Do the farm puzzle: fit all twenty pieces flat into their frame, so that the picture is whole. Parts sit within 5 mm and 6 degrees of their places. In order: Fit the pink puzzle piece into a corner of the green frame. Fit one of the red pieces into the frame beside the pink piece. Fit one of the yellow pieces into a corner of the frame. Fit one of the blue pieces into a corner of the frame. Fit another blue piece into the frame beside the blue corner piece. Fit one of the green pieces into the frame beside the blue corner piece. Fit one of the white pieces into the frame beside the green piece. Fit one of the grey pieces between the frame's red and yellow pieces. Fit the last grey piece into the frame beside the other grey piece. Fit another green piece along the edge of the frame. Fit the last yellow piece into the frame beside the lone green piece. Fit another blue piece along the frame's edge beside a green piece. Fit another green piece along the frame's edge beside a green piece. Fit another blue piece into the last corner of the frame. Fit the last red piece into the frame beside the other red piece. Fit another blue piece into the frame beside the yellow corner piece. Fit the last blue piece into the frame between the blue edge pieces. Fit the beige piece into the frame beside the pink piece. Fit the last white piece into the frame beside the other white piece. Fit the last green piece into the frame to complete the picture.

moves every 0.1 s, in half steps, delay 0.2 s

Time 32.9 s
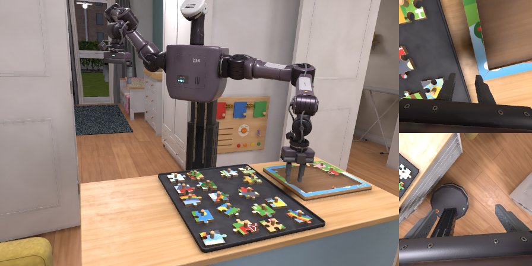C516 R409545582500600500407500537110e390468656 L590621502500600500600500501036e611526571

L439518449
L463524470
L481522485
L493512497
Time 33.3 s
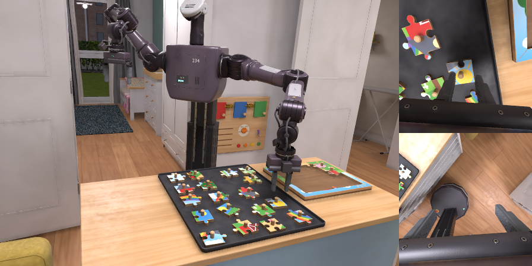C516 R408545582500600500407500537110e390468656 L574624488500600500600500501036e599533555

L498502500
L498498502
hold
hold
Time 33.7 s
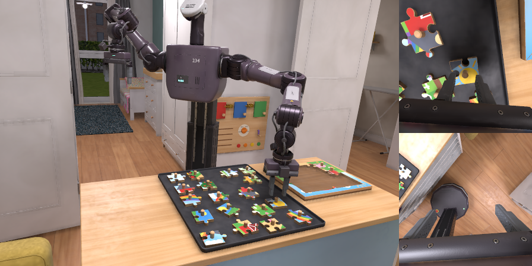C516 R409545582500600500407500537110e390468656 L573627487500600500600500501036e596534553

hold
L500514502
L500530502498500500464
L498530502
L498520502
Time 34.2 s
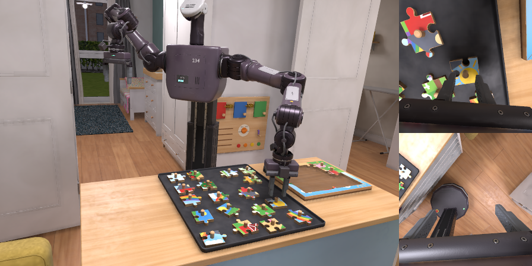C516 R408545582500600500407500537110e390468656 L573628486500600500600500501036e596535553

L498508502
hold
hold
hold
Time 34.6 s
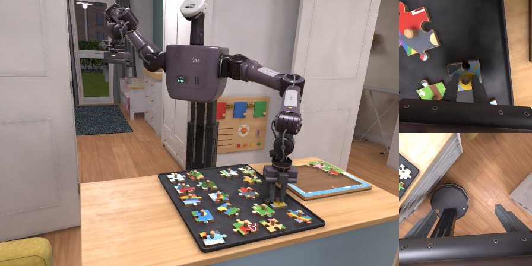C516 R409545582500600500407500537110e390468656 L573634486499600499600501501016e595537552

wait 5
L499498504
hold
hold
hold
L498476502
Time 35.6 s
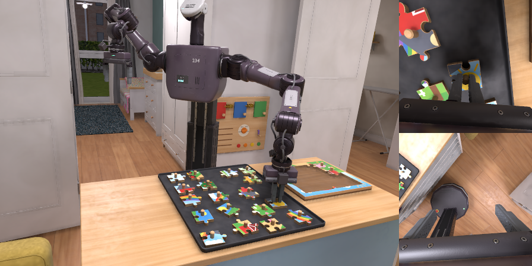C516 R409545582500600500407500537110e390468656 L573634487499600499600501501011e595537552

L501454504
L518442511
L538442522
L567456538502498500500
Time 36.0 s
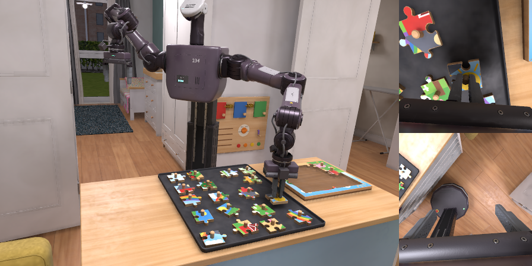C516 R408545582500600500407500537110e390468656 L574627487499600499600501501011e596535553

L591474548
L602488552500498500500
L602496554500496500500
L602498554
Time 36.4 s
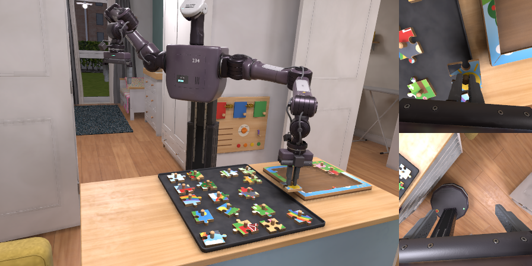C516 R409545582500600500407500537110e390468656 L590619495500600500600500502011e605530562

L600498552500498500500
L602498554500496500500
L603498556
L605498556
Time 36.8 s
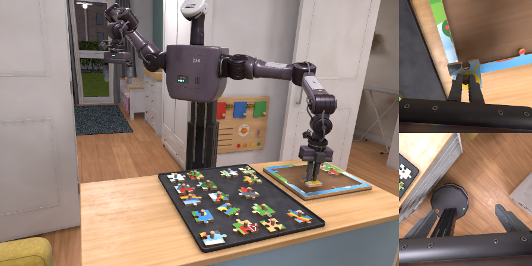C516 R409545582500600500407500537110e390468656 L613619506499600500600501504011e613525574

L602498554500498498500e513492528
L602498552500496498500e510496523
L602498552e507496515
L602498554500498500500
